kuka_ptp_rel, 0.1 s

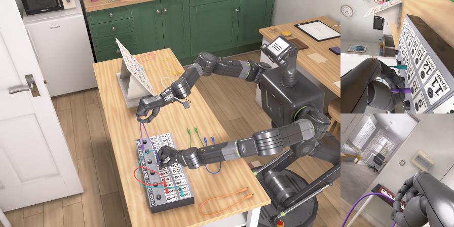R joints 121 9 -96 60 46 -45 65, 771 18 324, 63 12 -77, 75 14 64, 0, tips 18 40 107, 19 52 109, 7 45 63, -10 43 56, -22 41 51. L joints 121 20 -136 67 22 23 44, 717 55 89, 65 -18 -74, 7 98 -18, 3, tips 15 -35 124, 24 -54 126, 7 -53 125, -10 -43 56, -22 -42 51. Torso joints 174. Base. Camera 915 1067 1213, -20 -75 -63, -95 30 -6

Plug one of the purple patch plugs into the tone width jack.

R: PTP_REL {A1 -0.69, A2 -0.01, A3 -0.23, A4 -0.01, A5 -0.49, A6 0.28, A7 0.46}
R: GRIP(0.5)
L: PTP_REL {A1 -1.55, A2 0.36, A3 1.50, A4 -0.57, A5 -2.69, A6 -0.18, A7 1.41}
L: GRIP(0.0)
L: SET_thumb({thumb_x 0.0, thumb_y 9.0, thumb_z 2.0})
L: SET_index({index_x 1.1, index_y -7.0, index_z 1.0})
L: SET_middle({middle_x 1.0, middle_y -7.0, middle_z 1.0})
L: SET_ring({ring_x 0.0, ring_y 1.0, ring_z 4.0})
L: SET_little({little_x 0.0, little_y 2.0, little_z 2.0})
SET_torso({t1 3.8})
